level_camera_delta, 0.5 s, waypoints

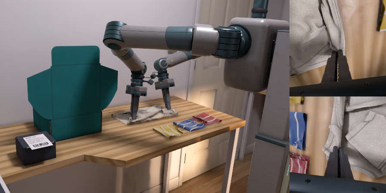R 169 506 1564, 22 93 -29, -55 36 75, 2. L -30 512 1390, -5 97 -23, 60 -15 -79, 4. Base. Camera 547, 2 27 96, 100 -6 0

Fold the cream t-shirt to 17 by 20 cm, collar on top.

R494514507496500497498 L496508504499500500498 B500500499
